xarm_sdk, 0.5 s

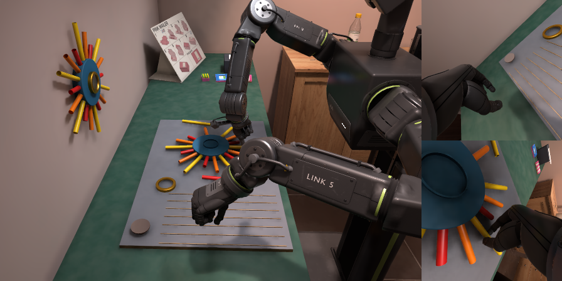R 384 -84 34, -35 22 -91, 2 -97 -24, 0, tips 13 30 104, 13 48 105, 5 37 57, -9 34 51, -18 34 46. L 494 354 139, 0 0 -100, -100 0 0, 11, tips 13 -23 105, 13 -56 105, 5 -36 63, -8 -33 56, -18 -33 50. Base. Camera 480 808 635, 2 -84 -55, -100 -2 0
right.set_servo_cartesian([383.6, -84.1, 33.6, -165.1, 19.4, 6.1])
right.set_gripper_position(0)
right.move_thumb(13.0, 29.8, 104.5)
right.move_index(13.5, 48.2, 105.3)
right.move_middle(5.5, 36.8, 57.0)
right.move_ring(-8.6, 34.5, 50.8)
right.move_little(-17.8, 33.6, 45.6)
left.set_servo_cartesian([493.7, 354.2, 139.4, -180.0, -0.1, -89.8])
left.set_gripper_position(113)
left.move_thumb(12.6, -22.8, 104.5)
left.move_index(12.8, -55.8, 105.2)
left.move_middle(5.1, -36.3, 62.8)
left.move_ring(-8.1, -33.4, 55.5)
left.move_little(-18.1, -32.6, 50.1)
base.move(0.0, 0.0, 0.0)

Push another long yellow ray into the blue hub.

right.set_servo_cartesian([390.2, -84.6, 33.5, -165.1, 19.3, 6.6])
right.set_gripper_position(2)
right.move_thumb(13.1, 34.4, 102.8)
right.move_index(13.8, 44.1, 104.5)
right.move_middle(5.3, 36.6, 56.5)
right.move_ring(-8.7, 34.5, 51.0)
right.move_little(-17.3, 33.6, 45.5)
left.set_servo_cartesian([493.6, 354.3, 139.5, -180.0, -0.1, -89.8])
left.set_gripper_position(119)
left.move_thumb(12.3, -22.6, 104.5)
left.move_index(12.8, -55.8, 105.3)
left.move_middle(5.0, -36.2, 62.7)
left.move_ring(-8.2, -33.5, 55.0)
left.move_little(-17.6, -32.7, 50.1)
base.move(-0.1, 0.1, 0.0)
